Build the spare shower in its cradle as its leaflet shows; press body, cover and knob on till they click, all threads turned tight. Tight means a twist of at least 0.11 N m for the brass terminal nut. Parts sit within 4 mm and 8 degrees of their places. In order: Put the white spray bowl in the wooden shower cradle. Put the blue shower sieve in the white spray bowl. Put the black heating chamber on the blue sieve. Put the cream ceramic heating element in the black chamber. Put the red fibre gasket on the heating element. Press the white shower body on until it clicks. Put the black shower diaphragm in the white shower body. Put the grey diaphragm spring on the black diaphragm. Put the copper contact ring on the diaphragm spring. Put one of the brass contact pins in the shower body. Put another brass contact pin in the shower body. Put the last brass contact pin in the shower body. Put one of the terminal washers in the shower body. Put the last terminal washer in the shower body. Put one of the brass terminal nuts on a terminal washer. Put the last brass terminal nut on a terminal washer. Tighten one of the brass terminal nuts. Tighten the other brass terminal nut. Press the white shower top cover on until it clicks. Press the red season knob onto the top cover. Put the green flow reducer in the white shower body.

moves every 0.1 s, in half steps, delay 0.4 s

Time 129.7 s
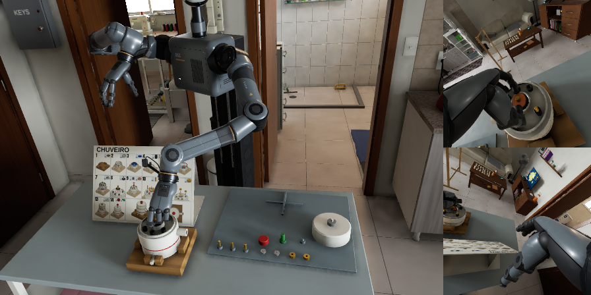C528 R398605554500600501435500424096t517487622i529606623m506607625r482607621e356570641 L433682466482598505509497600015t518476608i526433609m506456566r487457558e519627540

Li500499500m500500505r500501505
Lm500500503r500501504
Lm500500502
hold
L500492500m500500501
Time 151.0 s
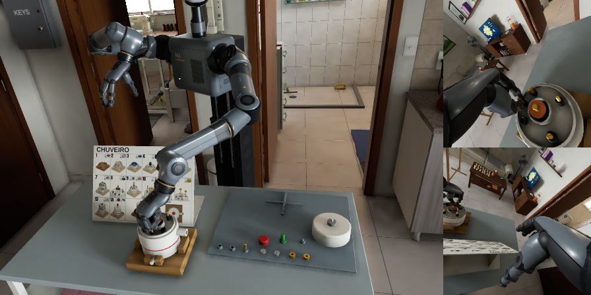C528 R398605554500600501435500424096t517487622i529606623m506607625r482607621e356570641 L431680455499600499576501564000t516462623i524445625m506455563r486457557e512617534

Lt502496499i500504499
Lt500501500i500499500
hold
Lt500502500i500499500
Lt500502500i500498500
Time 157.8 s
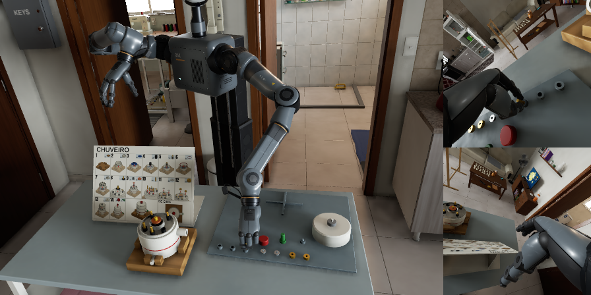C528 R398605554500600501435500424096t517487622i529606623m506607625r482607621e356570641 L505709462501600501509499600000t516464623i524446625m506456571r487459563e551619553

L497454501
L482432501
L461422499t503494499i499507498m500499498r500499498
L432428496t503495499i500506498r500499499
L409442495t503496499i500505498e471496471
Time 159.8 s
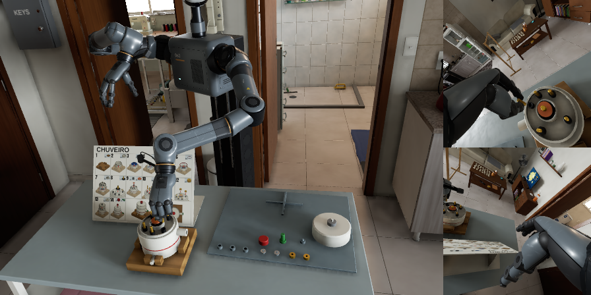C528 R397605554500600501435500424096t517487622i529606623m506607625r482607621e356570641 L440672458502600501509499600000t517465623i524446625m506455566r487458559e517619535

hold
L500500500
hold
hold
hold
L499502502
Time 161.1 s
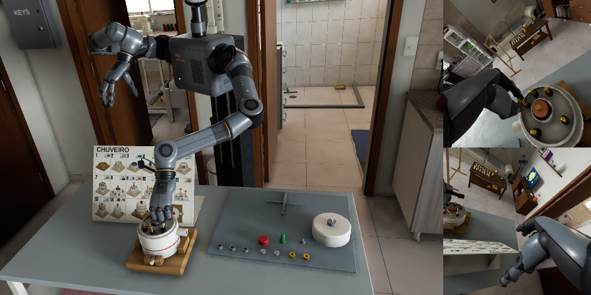C528 R398605554500600501435500424096t517487622i529606623m506607625r482607621e356570641 L440677458501600499509501600000t517465623i524446625m506455566r487458559e515622536

L502508501e501496498
hold
hold
L499500502
hold
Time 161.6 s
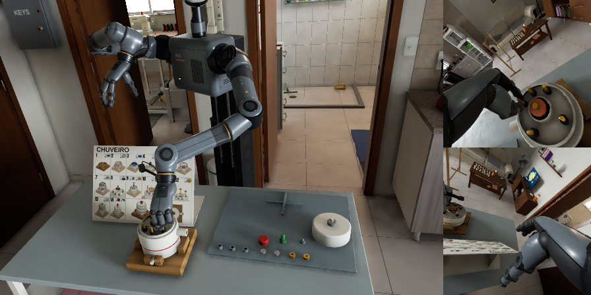C528 R398605554500600501435500424096t517487622i529606623m506607625r482607621e356570641 L439680458501600499509501600000t517465623i524446625m506455566r487458559e515623537

hold
hold
Lt501498500i500502500
Lt500501500i500499500
hold
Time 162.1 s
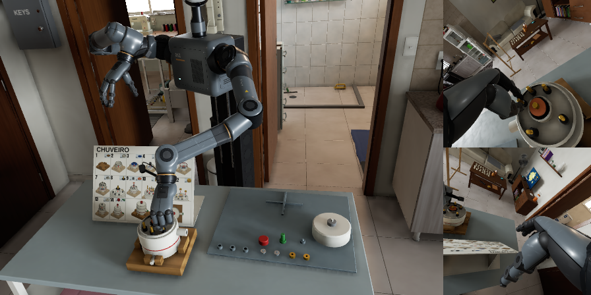C528 R398605554500600501435500424096t517487622i529606623m506607625r482607621e356570641 L440680458501600499509501600000t517465623i524445625m506455566r487458559e515623537

Lt500502500i500498500
Lt500503500i500498500
Lt500503500i500497500
Lt500501500i500496500m500501503r500501502
Lm500501505r500501505
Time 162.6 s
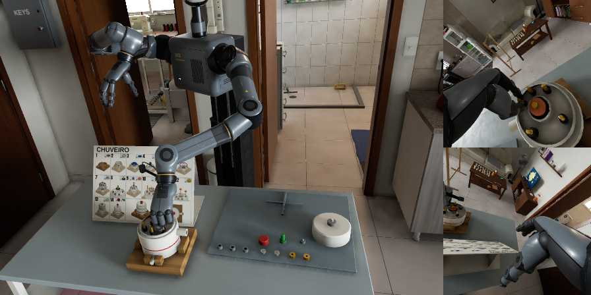C528 R398605554500600501435500424096t517487622i529606623m506607625r482607621e356570641 L440680458501600499509501600000t516466623i524444625m506455566r487458559e515623537

Lm500500506r500501505
Lm500500505r500500504
Lr500500503
Lt500501500m500500502
hold
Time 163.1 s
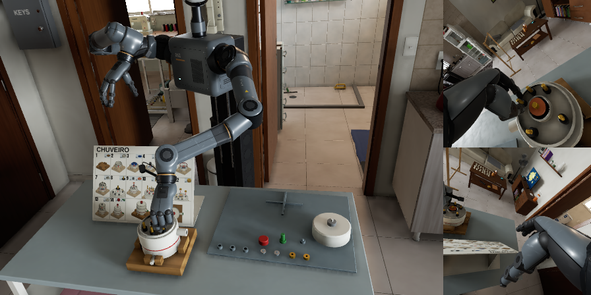C528 R398605554500600501435500424096t517487622i529606623m506607625r482607621e356570641 L440680458501600499509501600004t516468623i525439625m506456570r487460563e515623537

hold
L500486500
L500470500
L500456500
L501452503
L502458501
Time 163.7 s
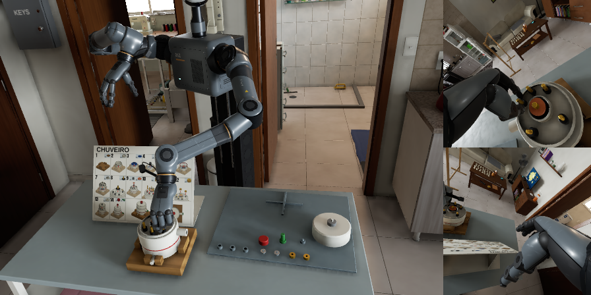C528 R398605554500600501435500424096t517487622i529606623m506607625r482607621e356570641 L440680458501600499509501600005t516469623i525439625m506456575r487460566e515623537

L500468500
L498482499
hold
hold
hold
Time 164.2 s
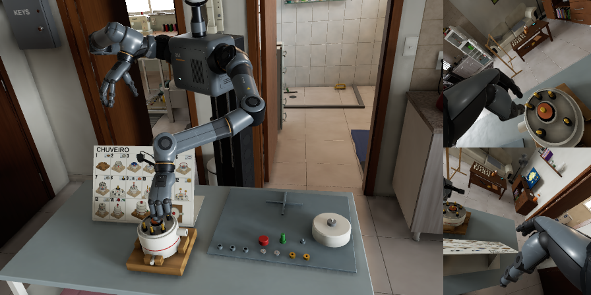C528 R398605554500600501435500424096t517487622i529606623m506607625r482607621e356570641 L440669458501600499509501600005t516469623i525439625m506456575r487460566e517619535

hold
Lt500504501i500493501
Lt500518503i502479503
Lt500533501i503465501
Lt501537497i504465497
Lt501527496i502477496
hold
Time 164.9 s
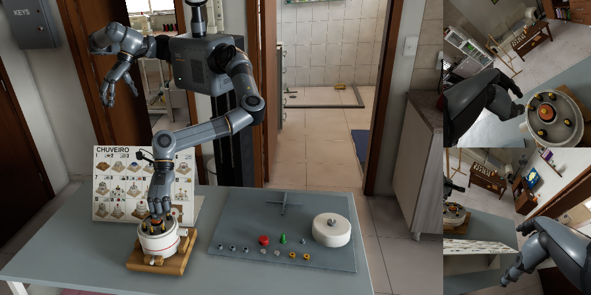C528 R398605554500600501435500424096t517487622i529606623m506607625r482607621e356570641 L440668458501600499509501600006t516470624i525437625m506456575r487460566e516619535

hold
hold
L519506501500498500500t500498500i499507501
L543514500500496500500t500492502i499513502
L567522500500494500500t500487502i499515499
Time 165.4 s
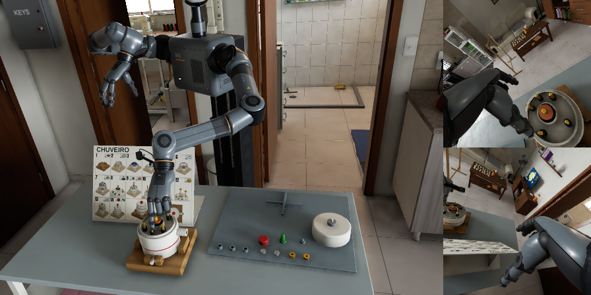C528 R398605554500600501435500424096t517487622i529606623m506607625r482607621e356570641 L440668458501600499509501600069t517512622i529396624m506456575r487460566e516619535

L582526499500494500500t500486498i499512494
L593530500500492500500t500488494i499511488e569486522
L598532499500492500500t500489489i499511486
L601534501502492501500t500488486i499511490
L600534500502492501500t500489490i499510496
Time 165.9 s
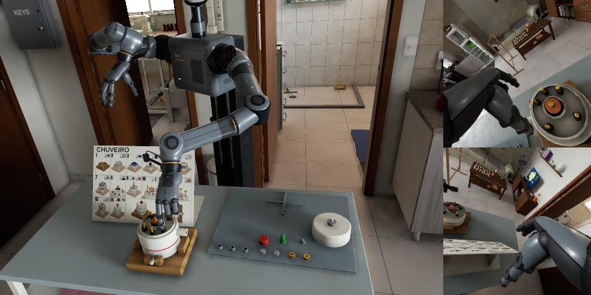C528 R397605554500600501435500424096t517487622i529606623m506607625r482607621e356570641 L448671458501600499506501600057t517505624i528408625m506456575r487460566e523619537

L602534499500492500500t500490494
L602534499500492500500t500491499i500505500
L602534499500492500500t500500499i500503499
L600534498500492500500t500502500i500502500e538476522
L600534500500490500500t500499500
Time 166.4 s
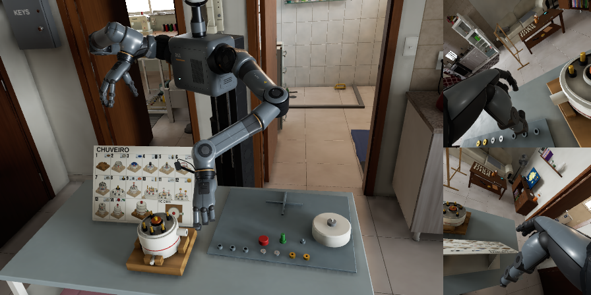C528 R398605554500600501435500424096t517487622i529606623m506607625r482607621e356570641 L474680458501600499499501600026t517484609i526427609m506456575r487460566e540615543

L600532500500490500500
L600532500500492500500
L600534498500492500500t500499499i500502499
L594536498500492500500t500498500i500499500
L581540499500492500500t500499500i500499500
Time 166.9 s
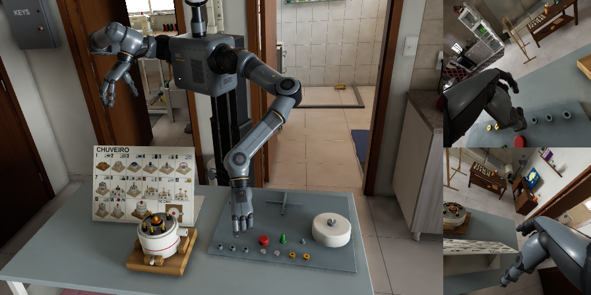C528 R398605554500600501435500424096t517487622i529606623m506607625r482607621e356570641 L502689457501600499491501600019t517480608i526432609m506456575r487460566e552610550

L554546501
L530550501500498500500
L511542500
L502530501
L500516500
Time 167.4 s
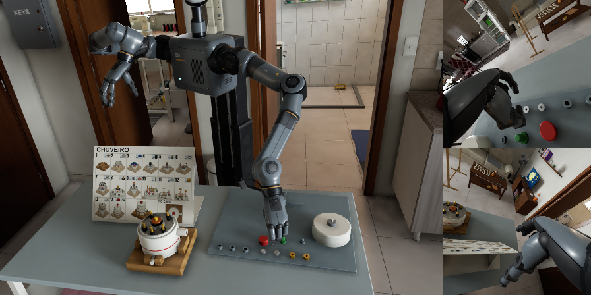C528 R398605554500600501435500424096t517487622i529606623m506607625r482607621e356570641 L528698456501600500484500599015t518476608i526432609m506456575r487460566e557609554

L500508500
hold
hold
hold
L494512498
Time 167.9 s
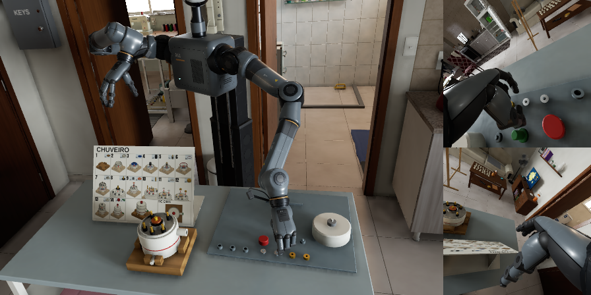C528 R398605554500600501435500424096t517487622i529606623m506607625r482607621e356570641 L532708456501600500483500599015t518476608i526432609m506456575r487460566e555616555

L489524495
L489528495
L494524498
L500514500
hold
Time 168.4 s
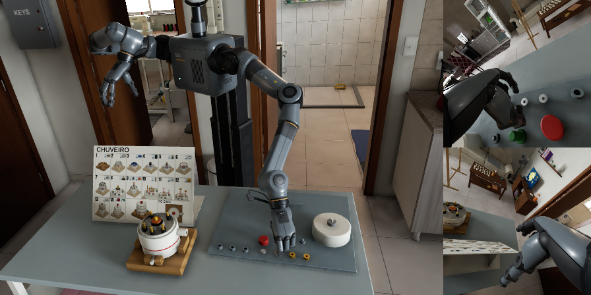C528 R398605554500600501435500424096t517487622i529606623m506607625r482607621e356570641 L531710456501600500483500599015t518476608i526432609m506456575r487460566e554618555

L502500501
Lt500497500i500503500
Lt500495500i500505500
Li500505500
Li500505500
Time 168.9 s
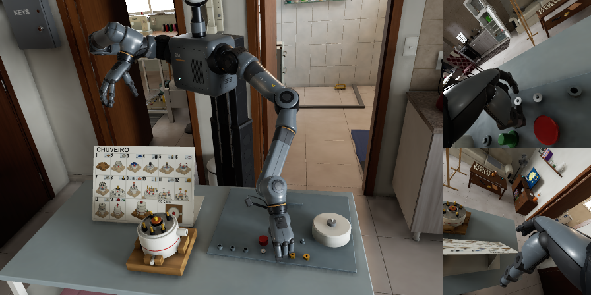C528 R398605554500600501435500424096t517487622i529606623m506607625r482607621e356570641 L530714456501600500483500599015t518476608i526432609m506456575r487460566e551622555

Li500505500
Lt500498500i500505500
Lt500498500i500505500
Lt500497500i500505500
Lt500500499i500501499
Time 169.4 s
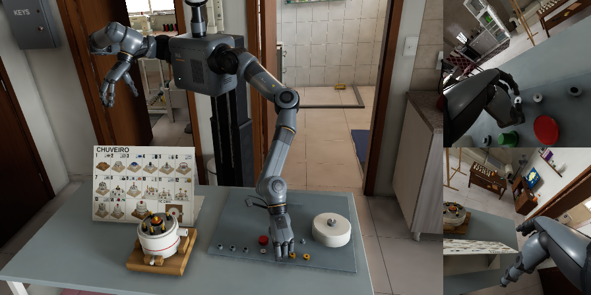C528 R398605554500600501435500424096t517487622i529606623m506607625r482607621e356570641 L530715456501600500483500599007t518471608i525438609m506456575r487460566e550622555

Lt500498498i500503497m500500498r500500498
Lm500500497r500500497
Lt501495499i500504499m500500497
Lm500500497r500500497
Lm500500497r500500497
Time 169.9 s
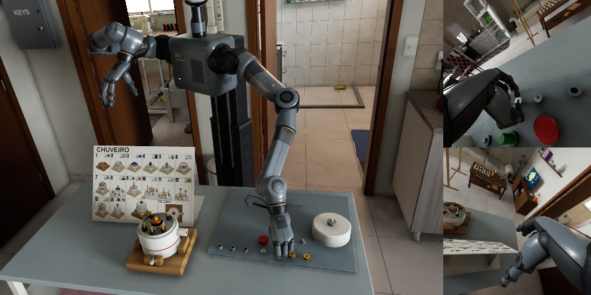C528 R398605554500600501435500424096t517487622i529606623m506607625r482607621e356570641 L530714456501600500483500599004t517470608i525443609m506456575r487460566e551622555

Lm500500497
L500498500t501496498m500500497r500500497
L500482500
L496460500m500500497r500499498e518464494
L479440504500502500500
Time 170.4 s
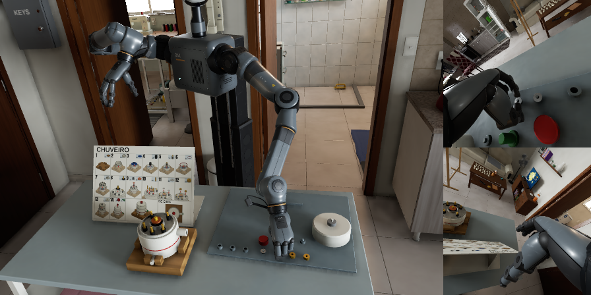C528 R398605554500600501435500424096t517487622i529606623m506607625r482607621e356570641 L530714456501600500483500599004t517470608i525443609m506456570r487460562e551622555

L459432509500506500500
L432442513502510501500
L411456515502514501500
L403466516502514501500
L403466516502514501500
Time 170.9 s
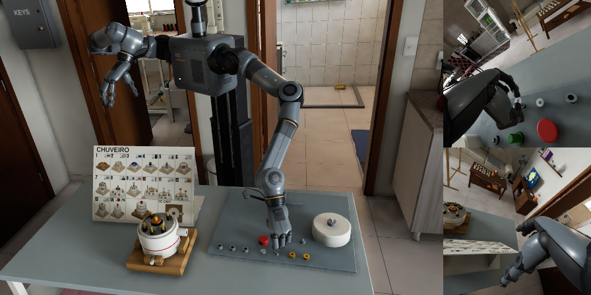C528 R398605554500600501435500424096t517487622i529606623m506607625r482607621e356570640 L527705456501600500484501599004t517470608i525443609m506456566r487459559e554616554

L400466517502514501500
L402468518501514503500
L402468518501516503500
L402468518502516501500e474504479
L403466516502514501500e471506477
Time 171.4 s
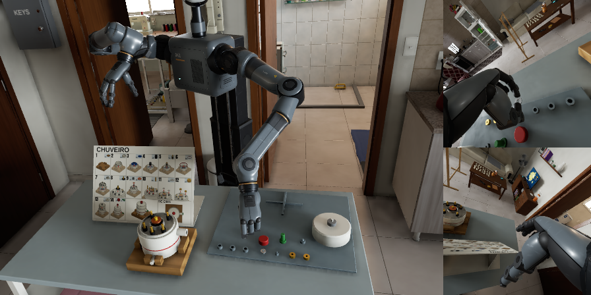C528 R398605554500600501435500424096t517487622i529606623m506607625r482607621e356570641 L503694461500600501496499600004t517470608i525443609m506456565r487459559e554611552

L404466517499514502500e466512477
L402466518499514502500
L404466519502514501500
L402466518502514501500
L403468516499514502500
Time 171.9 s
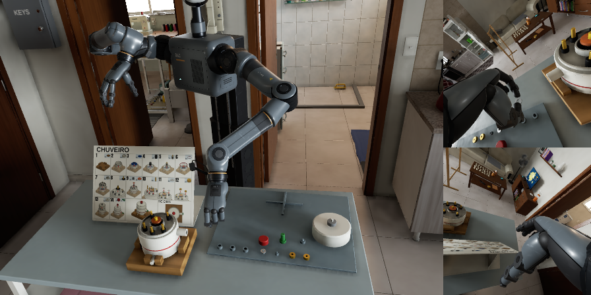C528 R398605554500600501435500424096t517487622i529606623m506607625r482607621e356570641 L476685465499600501510499600004t517470608i525443609m506456565r487459559e547613547

L403468516499516502500
L404468517502514501500
L406470518502514501500
L411476515499514502500e443504481
L437504511499510502500
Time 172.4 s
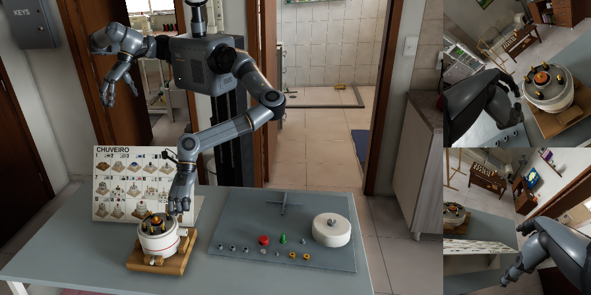C528 R398605554500600501435500424096t517487622i529606623m506607625r482607621e356570641 L449676471498600502523499597004t517470608i525443609m506456565r487459559e535618541

L462528508
L485534505
L497526501
L500518500
L502510501
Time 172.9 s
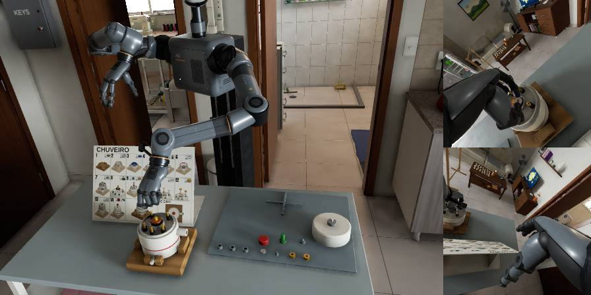C528 R397605554500600501435500424096t517487622i529606623m506607625r482607621e356570641 L428673475498600503534498594004t517470608i525443609m506456565r487459559e520620537

L500504500
hold
hold
hold
L500502500
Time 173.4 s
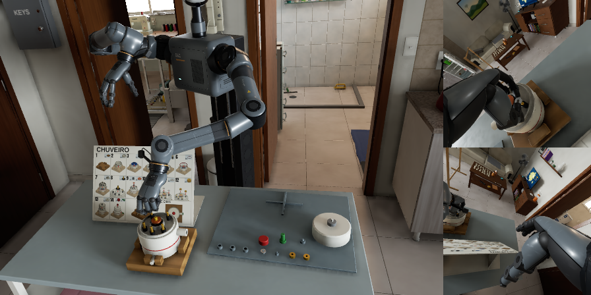C528 R398605554500600501435500424096t517487622i529606623m506607625r482607621e356570641 L427678475498600503534498594004t517470608i525443609m506456565r487459559e518623538

L500504500503500503500
L500508500
L501510498
L500512500
L500512500
L500510500
L500510500
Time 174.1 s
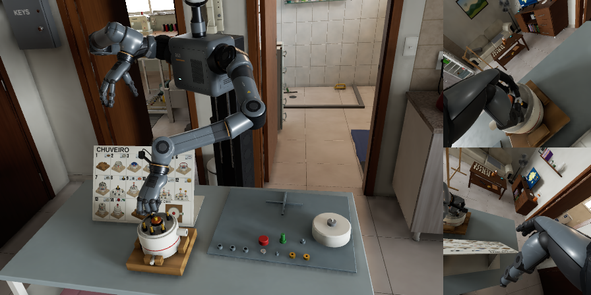C528 R398605554500600501435500424096t517487622i529606623m506607625r482607621e356570641 L427679475496600504534498594004t517470608i525443609m506456565r487459559e518624538

L500512500
hold
hold
hold
Lt501498499i500502499
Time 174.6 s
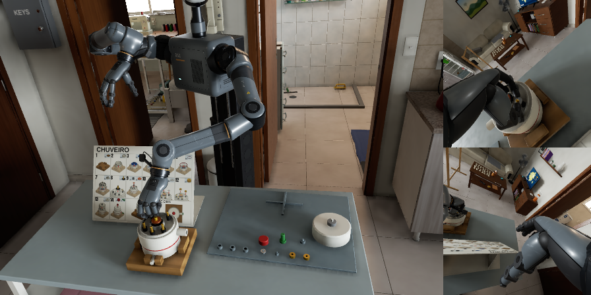C528 R398605554500600501435500424096t517487622i529606623m506607625r482607621e356570641 L427682475496600504534498594004t517470608i525443609m506456565r487459559e517625538

Lt500499500i500501500
Lt500501500i500499500
Lt500502500i500498500
Lt500503500i500497500
Lt500504500i501493500m500500503r500501502
Lt500501500m500500506r500501505
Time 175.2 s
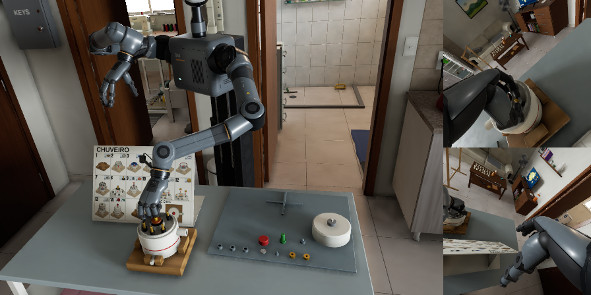C528 R398605554500600501435500424096t517487622i529606623m506607625r482607621e356570641 L427683475496600504534498594004t517470608i525443609m506456565r487459559e517625539

Lt500499500m500500506r500501506
Lt500498500i500499500m500500506r500500505
Lr500500503
Lr500500502
Lm500500501
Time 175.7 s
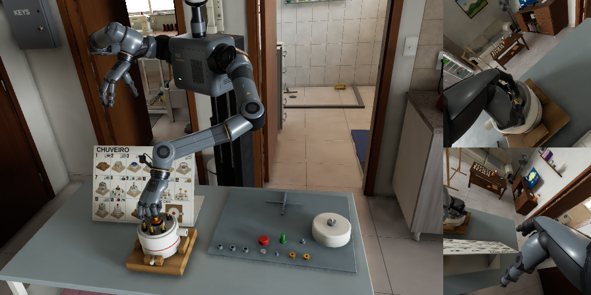C528 R398605554500600501435500424096t517487622i529606623m506607625r482607621e356570641 L427683475496600504534498594011t517474608i525437609m506456568r487460561e517625538

hold
L501490503
L501470503
L509452499500498500500t500504500i500496500
L523440497500494500500
L546454493500486500500t500503500e536472497
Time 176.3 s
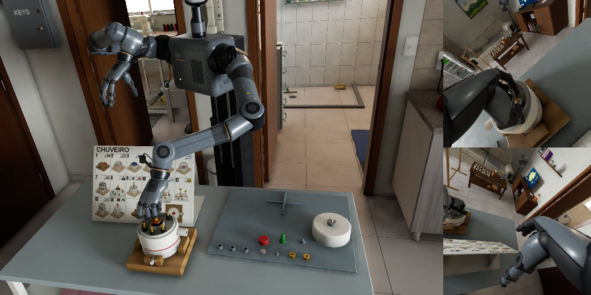C528 R398605554500600501435500424096t517487622i529606623m506607625r482607621e356570641 L427683475496600504534498594010t517472608i526436609m506456574r487460567e517625538

L574488489501474498500
L594518487501466498500
L600532487501464498500
L603534486501464498500
L601532485499466497500
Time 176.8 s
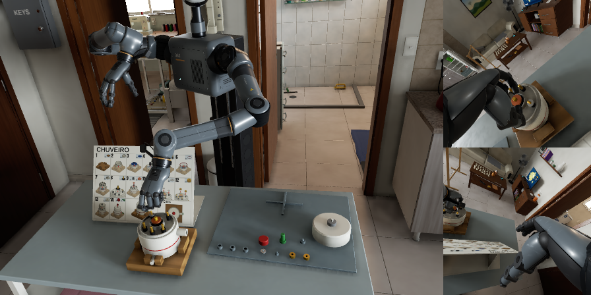C528 R398605554500600501435500424096t517487622i529606623m506607625r482607621e356570641 L432672474496600503529498596015t517475608i526432609m506456575r487460567e522620537

L601532485500466496500e540492519
L601532485500464496500e536490517
L601532485499464497500e532494517
L603534486501464498500e531496519
L601532485501464498500e525498517
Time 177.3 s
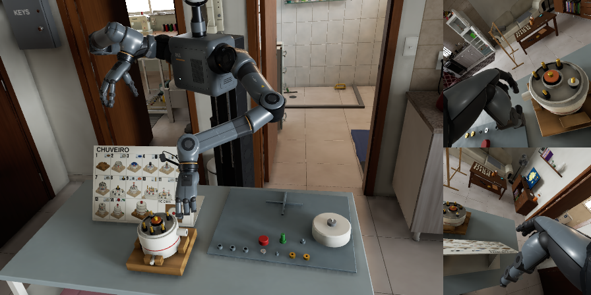C528 R398605554500600501435500424096t517487622i529606623m506607625r482607621e356570641 L459679470496600502496498600015t517476608i526432609m506456575r487460567e536620543

L601532485499464497500e520500515
L600532487499464497500e518500514
L600532487499464497500
L599534487500466496500
L590536487500466496500
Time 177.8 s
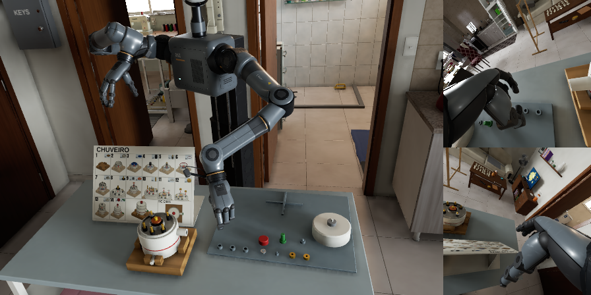C528 R398605554500600501435500424096t517487622i529606623m506607625r482607621e356570641 L487688465498600501463498593015t517476608i526432609m506456575r487460567e545618548

L571540490499472497500
L546548493500484500500
L523548497
L507536499
L502524501
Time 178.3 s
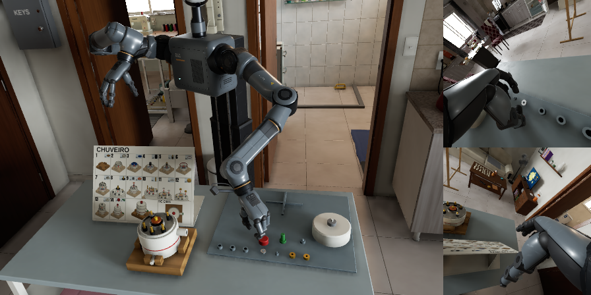C528 R398605554500600501435500424096t517487622i529606623m506607625r482607621e356570641 L514697461500600500435500576015t517476608i526432609m506456575r487460567e548620551

L499514502
L499506502
L500502500
hold
hold
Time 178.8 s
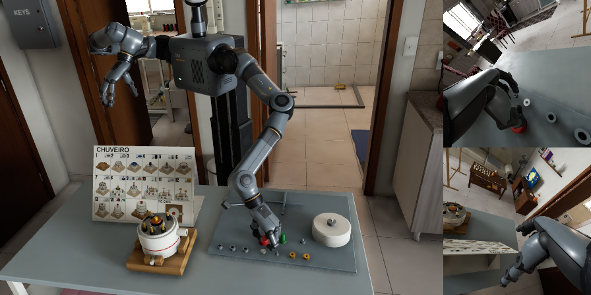C528 R398605554500600501435500424096t517487622i529606623m506607625r482607621e356570641 L520708460500600500430500571015t517476608i526432609m506456575r487460567e545625552

hold
L496512494
L494522489
L495528491
L497526497
hold
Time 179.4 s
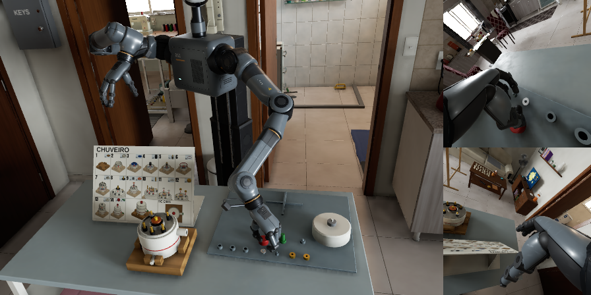C528 R398605554500600501435500424096t517487622i529606623m506607625r482607621e356570641 L520709460500600500430500571015t517476608i526432609m506456575r487460567e544626552

L501504503
hold
Lt500497500i499503500
Lt500495500i499505500
Li499505500
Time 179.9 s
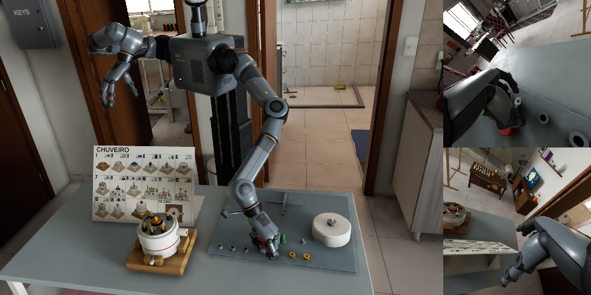C528 R398605554500600501435500424096t517487622i529606623m506607625r482607621e356570641 L519715459500600500430500571015t517476608i526432609m506456575r487460567e540629551

Li499506500
Li499506500
L500498500t500499500i499506500
Lt500498500i499506500
Lt500501499i500501499
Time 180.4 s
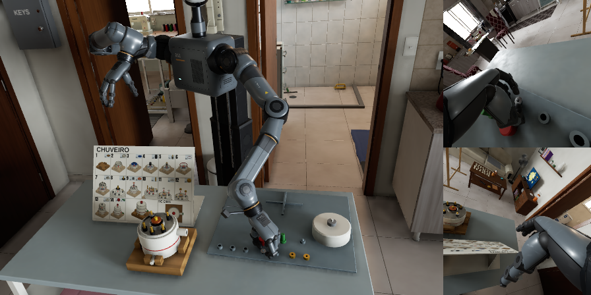C528 R398605554500600501435500424096t517487622i529606623m506607625r482607621e356570641 L519715459500600500430500571009t517472608i525436609m506456575r487460567e540629551

Lt501499499i500502498m500500499r500500499
Lt501497498i500502497m500500497r500500497
Li500502499
Lt501496499i500504499m500500497r500500497
Lt500496499m500500497r500500497
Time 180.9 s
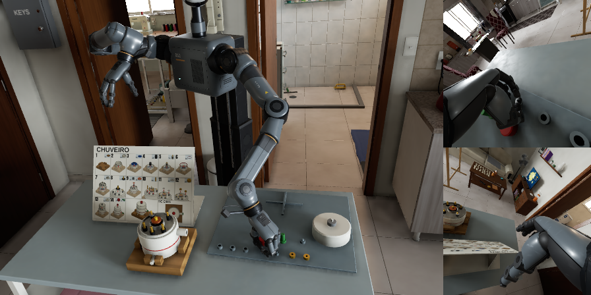C528 R398605554500600501435500424096t517487622i529606623m506607625r482607621e356570641 L519714459500600500430500571004t517471608i525443610m506456575r487460567e540629551

Lm500500497r500500497
Lm500500497r500500497
L500498500
L500482500m500500497r500499498e509484495
L497460501
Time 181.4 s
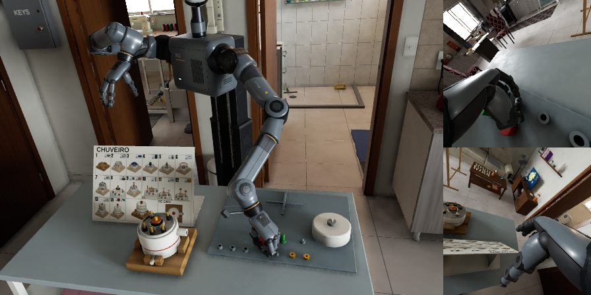C528 R398605554500600501435500424096t517487622i529606623m506607625r482607621e356570641 L519714459500600500430500571004t517470608i525443609m506456570r487460562e540629551

L483440504500502500500
L464432509500506500500
L439436512500512500500
L419448514500516500500
L408456514500518500500
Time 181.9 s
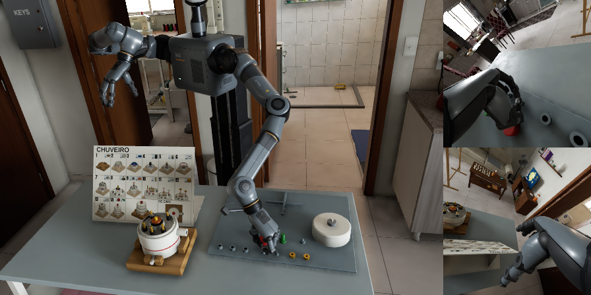C528 R398605554500600501435500424096t517487622i529606623m506607625r482607621e356570641 L519710459500600500430500571004t516470608i525444609m506456566r487459559e542626550

L406458513502518501500e482494482
L407458516502518501500
L407456516502518501500
L406458518502518501500
L407458516500518500500
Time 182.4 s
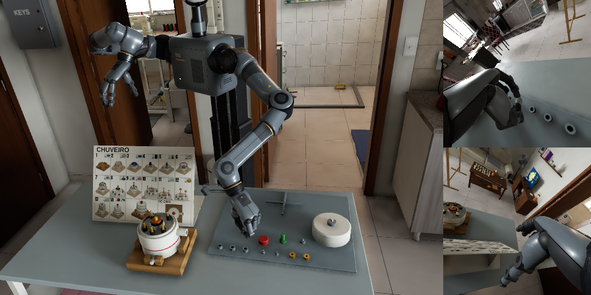C528 R398605554500600501435500424096t517487622i529606623m506607625r482607621e356570641 L502695462500600499438501579004t516470608i525444609m506456566r487459559e544622549

L407458516499518502500
L405458515501518503500
L407460516502518501500e455498477
L407458516500520500500
L411462515500518500500
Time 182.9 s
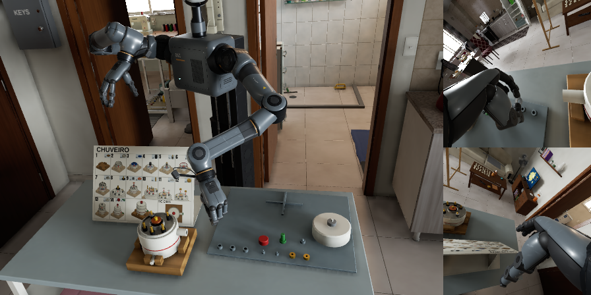C528 R398605554500600501435500424096t517487622i529606623m506607625r482607621e356570641 L476684467500600500452500588004t516470608i525444609m506456566r487459559e536623544

L416470515501516503500
L440498510501512503500
L463526506499508502500
L483534504
L497526501
